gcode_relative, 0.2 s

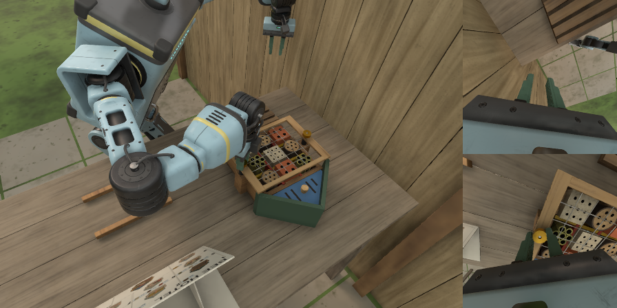R 420 -252 945, 1 0 -100, 24 97 0, 26. L 443 267 1002, 1 1 -100, -100 -8 -1, 26. Base. Camera 490 -797 1651, -12 62 -77, 98 22 2

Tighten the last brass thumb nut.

T1 G91 G1 X0.1 Y0.0 Z0.0 A0.1 B0.4 C-22.6 S19.6
